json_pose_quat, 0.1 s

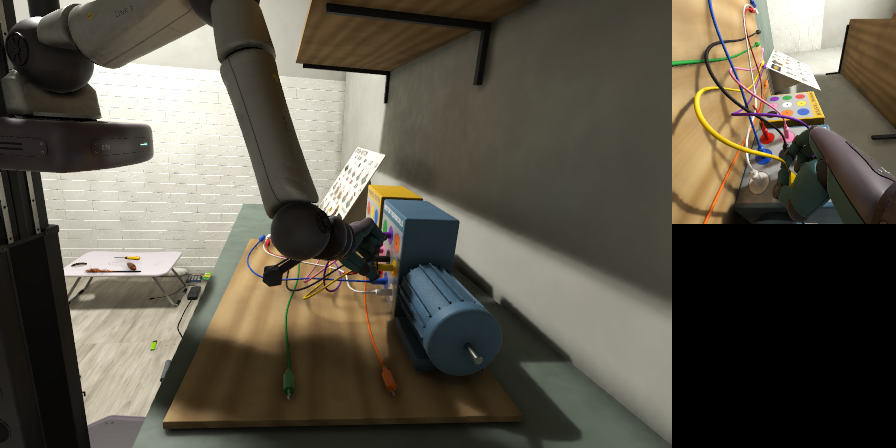R 643 -51 909, 72 25 -65, -8 96 28, 0, tips 19 37 104, 20 51 106, 7 44 68, -10 40 60, -21 40 55. Base. Camera 558 -652 1154, 0 97 -26, 100 1 6
{"arm": {"position": [0.643, -0.051, 0.909], "rotation": [0.391, 0.017, 0.909, 0.145], "gripper": 0.000, "thumb": [0.019, 0.037, 0.104], "index": [0.020, 0.051, 0.106], "middle": [0.007, 0.044, 0.068], "ring": [-0.010, 0.040, 0.060], "little": [-0.021, 0.040, 0.055]}, "base": [0.000, 0.000, 0.000]}

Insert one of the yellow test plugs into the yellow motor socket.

{"arm": {"position": [0.653, -0.049, 0.912], "rotation": [0.394, 0.017, 0.908, 0.145], "thumb": [0.018, 0.044, 0.102], "index": [0.020, 0.045, 0.104], "middle": [0.007, 0.044, 0.064], "ring": [-0.010, 0.041, 0.057], "little": [-0.021, 0.040, 0.052]}}
